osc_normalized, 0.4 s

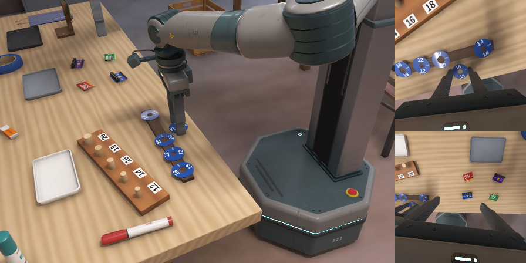R 736 -60 1007, 0 0 -100, 0 -100 0, 128. L 601 225 812, 0 0 -100, 0 -100 0, 48. Camera 746 958 1364, -20 -76 -61, -95 30 -5

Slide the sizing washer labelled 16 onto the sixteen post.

[0.000, 0.001, 0.000, 0.000, 0.000, 0.000, -1.00, 0.168, 0.103, 0.270, 0.003, -0.081, 0.056, 0.39]
